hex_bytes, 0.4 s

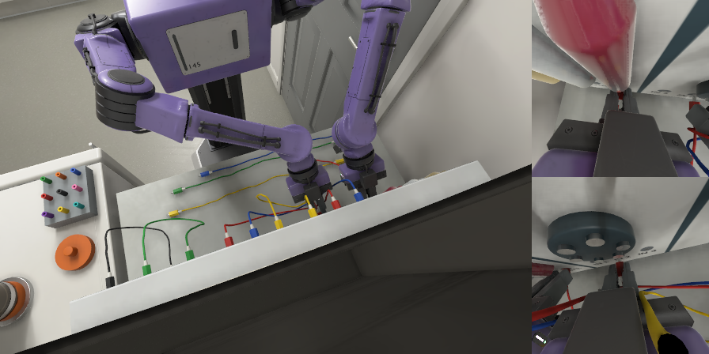R 138 666 162, 36 75 -55, -92 21 -31, 12. L 266 663 193, 35 76 -55, -93 20 -31, 12. Base. Camera 776, 0 93 37, 100 0 0

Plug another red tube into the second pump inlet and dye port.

800800800800800800F8F81280780D7F780C801F8B800800800
